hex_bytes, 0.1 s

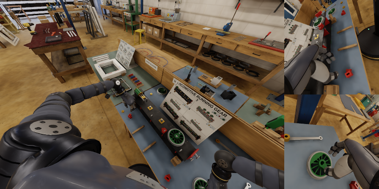R 348 682 -41, 0 100 0, -20 0 -98, 42, tips 15 18 125, 24 75 125, 6 75 125, -10 40 66, -22 39 60. L -100 623 419, 1 100 0, -83 1 56, 32, tips 15 -23 124, 24 -70 125, 6 -70 125, -10 -41 66, -21 -40 59. Base. Camera 770, 0 74 67, 100 0 0

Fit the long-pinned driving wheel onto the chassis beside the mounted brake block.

8008008008008008008F180080080080080080080080080080080080080080080080482A8D27F98157ECABB800800800800800800800800800800800800800800800800800800
